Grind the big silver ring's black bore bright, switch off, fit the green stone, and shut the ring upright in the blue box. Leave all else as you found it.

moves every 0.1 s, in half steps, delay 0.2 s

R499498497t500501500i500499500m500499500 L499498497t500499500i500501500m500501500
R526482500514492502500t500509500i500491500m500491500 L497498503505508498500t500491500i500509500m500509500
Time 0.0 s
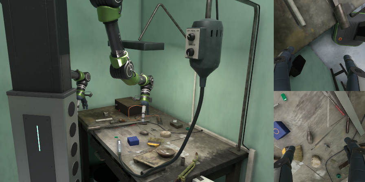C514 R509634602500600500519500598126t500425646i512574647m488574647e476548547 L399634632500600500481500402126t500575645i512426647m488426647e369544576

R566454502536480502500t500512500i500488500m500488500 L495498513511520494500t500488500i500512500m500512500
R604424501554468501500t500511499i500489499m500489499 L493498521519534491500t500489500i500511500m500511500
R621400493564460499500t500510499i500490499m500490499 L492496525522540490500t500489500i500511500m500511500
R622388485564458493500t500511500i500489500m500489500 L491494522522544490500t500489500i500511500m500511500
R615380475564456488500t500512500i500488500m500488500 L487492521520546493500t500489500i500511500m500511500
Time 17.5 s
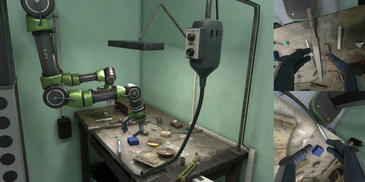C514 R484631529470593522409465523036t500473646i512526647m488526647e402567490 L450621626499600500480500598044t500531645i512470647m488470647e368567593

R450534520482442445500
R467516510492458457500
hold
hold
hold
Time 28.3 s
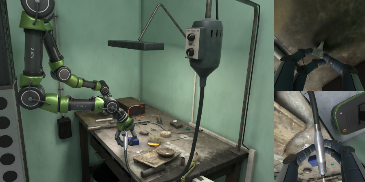C514 R482640521500598521400500499018t500483644i512518646m488518646e383566484 L439652679500600500531500595007t500517642i512475647m488511638e374565607

L550464413503484477500
L567486379504480469500
L574496362503478462500
L572494357505478458500
L568494355502480455500t500478490i500533486
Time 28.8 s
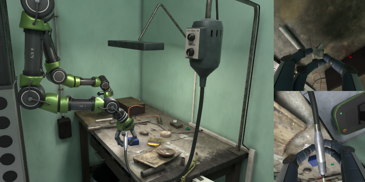C514 R482640521500598521400500499018t500483644i512518646m488518646e383566484 L447643667511599503523495597006t500517642i512475647m488511638e368567598

L564490355501482452500
L559486356499486452500
L556484359497488451500
L551480361495490450500
L545478363494490447500
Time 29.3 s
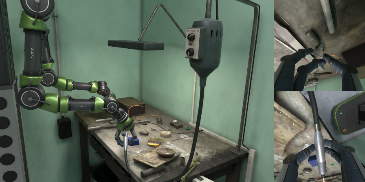C514 R482640521500598521400500499018t500483644i512518646m488518646e383566484 L461641638540591508508488599007t500517642i512475647m488511638e358568591

L543476364492492447500
L538474364493494445500
L538470366491498444500
Rt500528487i500473486m500473486 L533468366489500443500
L531464365486502440500
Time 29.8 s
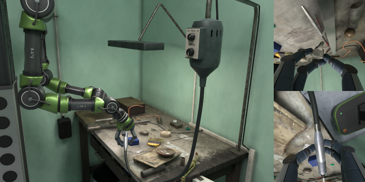C514 R482640521500598521400500499018t500483644i512518646m488518646e383566484 L471636611568572509498490599007t500517642i512475647m488511638e353567592

L526460363485506439500t500478491i500534485
Rt500530486i500474488m500475488 L523456360484508436500
L517450357482512436500
L514448360479512437500
L507460397483512454500
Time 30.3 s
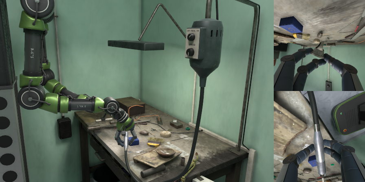C514 R482640521500598521400500499018t500481646i512517645m488517645e383566484 L478628584592540503497499600007t500517643i512475647m488511638e356568592

L502476440
L499490478496504490500
hold
hold
hold
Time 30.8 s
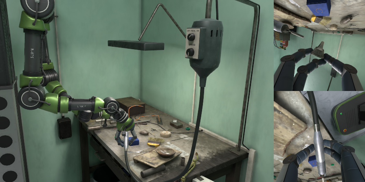C514 R482640521500598521400500499018t500481646i512517645m488517645e383566484 L480622568599516495504507600007t500517643i512475647m488511639e360568590

L500504478501502503500
L503510458503504503500i500535484m500508496
L505514443
L502514444
Rt500531484i500475488 L501510451
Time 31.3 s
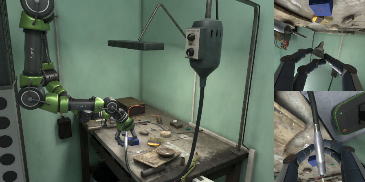C514 R482640521500598521400500499018t500481646i512517645m488517645e383566484 L480623564598517494505507600006t500517643i512475647m488512639e362567588

L498508458
L499506462499500502500
L496504468
L497496477
L496488485
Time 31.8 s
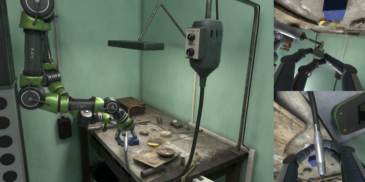C514 R482640521500598521400500499018t500481646i512517645m488517645e383566484 L481625555598518494505506600006t500517643i512475647m488512639e367567584

L501482492
L507482494
L512488498
L515496500
L514504502t500478491i500535483m500508494
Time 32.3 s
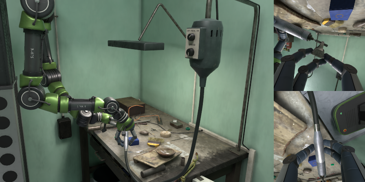C514 R482640521500598521400500499018t500481646i512517646m488517645e383566484 L481623552598518494505506600006t500517643i512476647m488512639e368567583

Rm500477490 L512510503
L509514504
L505514504
L502516505
L498518506
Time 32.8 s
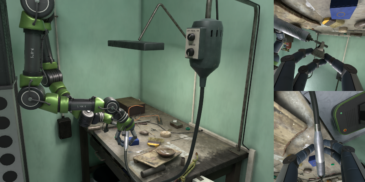C514 R482640521500598521400500500018t500481646i512517646m488517645e384566484 L484625552598518493505506600006t500518644i512476646m488513639e370566582

L493518506
L491516505
L488512503
L486510503
L481506503
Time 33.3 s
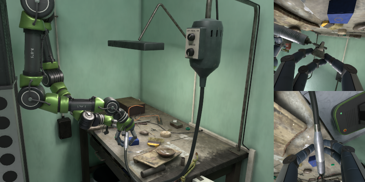C514 R482640521500598521400500500018t500481646i512517645m488517645e384566484 L483628553598518494505507600006t500518644i512476646m488513639e372566581

L480502500
L478498500
L478496500
L478492500
L481490498
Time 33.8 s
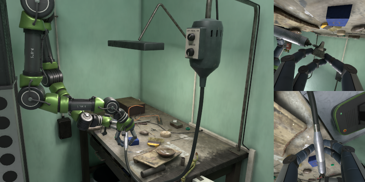C514 R482640521500598521400500499018t500481646i512517645m488517645e384566484 L480629553598518494505506600007t500518644i512476646m488513639e369566582

L486488498
L488486497
L491484496
L493480495
R498498499500500500500 L498478495
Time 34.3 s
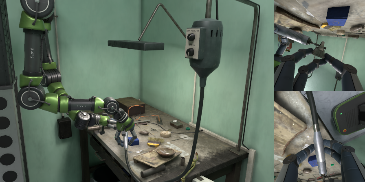C514 R482640521500598521400500499018t500481645i512517645m488517645e383566484 L478627553598518494505507600007t500518644i512476646m488513639e366567584

L502478496
L505482498
L508484497
L512486498
L514488497
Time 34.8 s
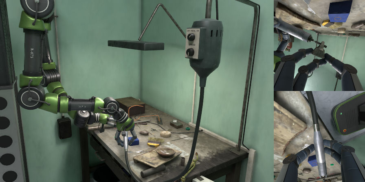C514 R482640521500598521400500498018t500481645i512517646m488517645e383566484 L478624552598518494505506600007t500518644i512476646m488513639e366567585

L515492500
L515496500
L515500500
L514504502
L514508502
